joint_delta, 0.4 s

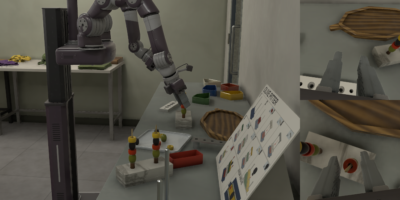R joints 35 44 33 84 83 24 41, 478 -375 965, 43 19 -88, 41 -91 0, 35. L joints -46 12 71 83 25 -43 173, 428 -104 1050, 74 -35 -57, -44 -90 -1, 28. Torso joints 872. Base. Camera 310 -1877 1347, 1 97 -24, 100 -1 0

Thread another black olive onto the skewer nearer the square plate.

R582458486557402537480500 L499500500500501500499500 B500500500
